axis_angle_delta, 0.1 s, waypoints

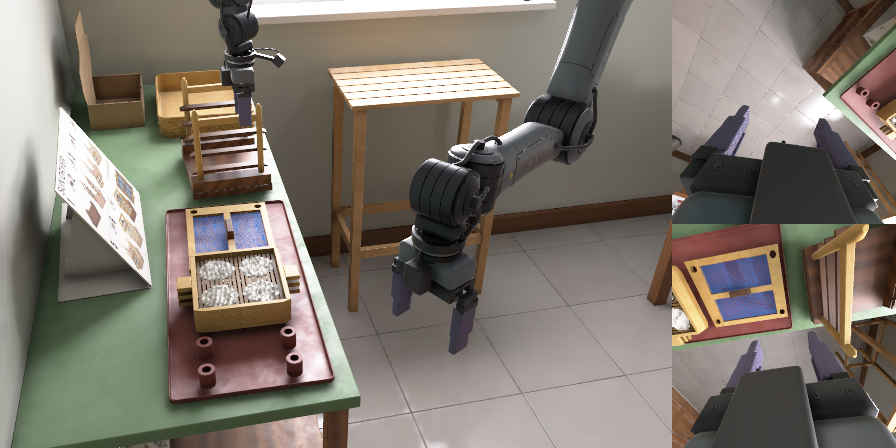R 271 -488 266, 0 0 -100, -47 -88 0, 66. L 545 338 309, 0 0 -100, 0 -100 0, 94. Base. Camera 1156 809 947, -57 -62 -53, -74 67 2

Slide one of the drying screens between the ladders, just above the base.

right position: 1.1 2.7 -0.4; rotation: 0.27 -0.18 0.94 3.3
left position: 0.0 0.0 0.0
base: 0.0 0.0 0.0
